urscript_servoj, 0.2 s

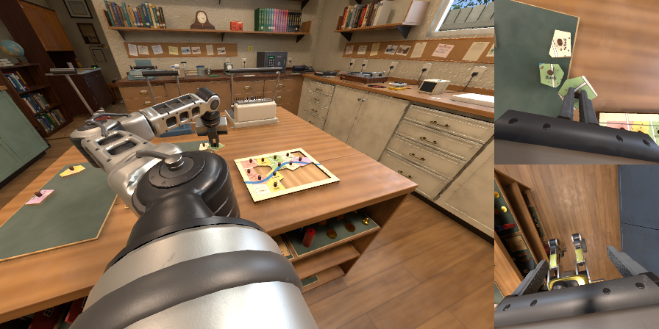R joints 152 40 -108 107 -40 100 -116, 305 -153 331, 0 0 -100, 0 -100 0, 110. L joints 98 129 -90 97 69 -82 -130, 127 712 83, 6 37 -93, 99 -15 0, 10. Torso joints 294. Base. Head 72 35. Camera 67 84 405, 25 78 -57, 95 -31 0
servoj([2.6446, 0.7003, -1.8913, 1.8726, -0.6958, 1.7425, -2.0281]) # right
rq_move(0) # right
servoj([1.7077, 2.2457, -1.5715, 1.6980, 1.2050, -1.4337, -2.2696]) # left
rq_move(231) # left
set_torso([0.294])
set_base([0.000, 0.000, 0.0000])
set_head([1.2595, 0.6080])

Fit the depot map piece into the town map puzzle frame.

servoj([2.6443, 0.7011, -1.8913, 1.8730, -0.6959, 1.7419, -2.0280]) # right
servoj([1.6905, 2.2321, -1.5824, 1.8574, 1.2102, -1.4420, -2.1890]) # left
rq_move(255) # left
